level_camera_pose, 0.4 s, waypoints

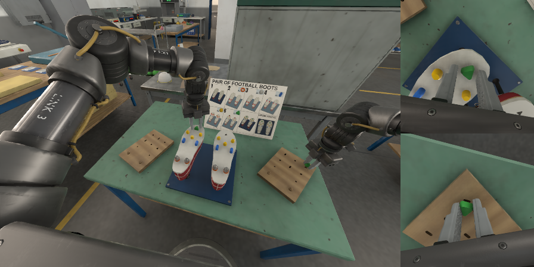R 511 546 341, 0 100 0, 19 0 -98, 19. L -19 420 472, 0 100 0, 97 0 25, 30. Base. Camera 591, 0 71 71, 100 0 0
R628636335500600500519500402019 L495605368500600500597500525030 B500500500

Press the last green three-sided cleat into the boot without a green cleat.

R605614341500600500531500405000 L487593368500600500597500525030
